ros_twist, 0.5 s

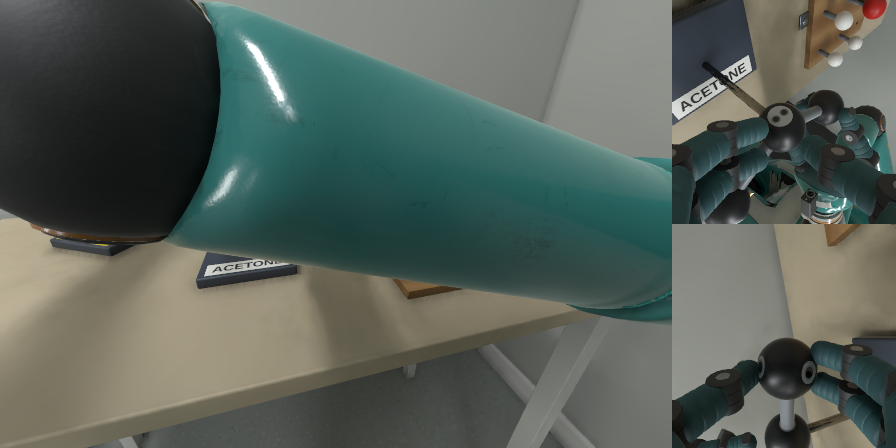R 499 70 955, 95 1 -32, -32 4 -95, 31, tips 0 -23 145, 12 25 146, -12 24 146. L 539 172 974, -38 -71 -58, 12 -67 74, 20, tips 0 19 145, 12 -18 146, -12 -18 147. Base. Head 2 24. Camera 199 4 1031, 91 3 -40, 4 -100 0

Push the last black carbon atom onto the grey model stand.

right_twist: {linear: {x: -0.001, y: 0.000, z: 0.000}, angular: {x: 0.00, y: 0.00, z: 0.00}}
right_gripper: {position: 0.044}
right_thumb: {thumb_x: 0.000, thumb_y: -0.029, thumb_z: 0.004}
right_index: {index_x: 0.000, index_y: 0.023, index_z: 0.002}
right_middle: {middle_x: 0.000, middle_y: 0.025, middle_z: 0.003}
left_twist: {linear: {x: 0.001, y: 0.001, z: 0.001}, angular: {x: 0.00, y: 0.00, z: 0.00}}
left_gripper: {position: 0.020}
left_thumb: {thumb_x: 0.000, thumb_y: 0.000, thumb_z: 0.000}
left_index: {index_x: 0.000, index_y: 0.000, index_z: 0.000}
left_middle: {middle_x: 0.000, middle_y: 0.000, middle_z: 0.000}
cmd_vel: {linear: {x: 0.000, y: 0.000}, angular: {z: 0.000}}
head: {pan: 0.00, tilt: 0.00}
